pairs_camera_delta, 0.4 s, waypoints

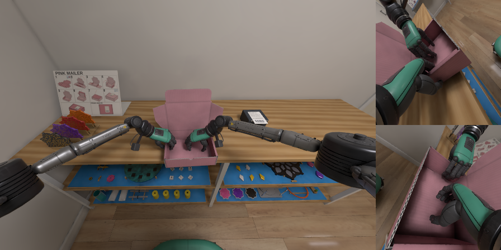R 45 125 654, 0 73 69, -99 -11 12, 52, tips 15 14 124, 21 81 125, 4 81 125, -13 81 122, -27 83 109. L -113 119 650, 2 64 77, -100 8 -4, 10, tips 16 -43 121, 21 -68 124, 4 -68 124, -12 -68 121, -27 -69 110. Base. Head 0 37. Camera 547, 0 -75 -67

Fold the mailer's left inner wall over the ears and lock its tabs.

R: position x=+1 y=+10 z=+8 rotation rx=-0.3 ry=-0.2 rz=+0.1 grip=-4 thumb thumb_x=+2 thumb_y=+4 thumb_z=+0 index index_x=+0 index_y=+0 index_z=+0 middle middle_x=+0 middle_y=-1 middle_z=+1 little little_x=+0 little_y=-1 little_z=+0 | L: position x=-1 y=+1 z=+3 rotation rx=+0.1 ry=+5.0 rz=-5.3 grip=-9 thumb thumb_x=+2 thumb_y=-21 thumb_z=-11 index index_x=+0 index_y=+11 index_z=-3 middle middle_x=+0 middle_y=+4 middle_z=-1 ring ring_x=+0 ring_y=+3 ring_z=-1 little little_x=+0 little_y=+2 little_z=-1 | base forward=+0 left=+0 turn_left=+0.0
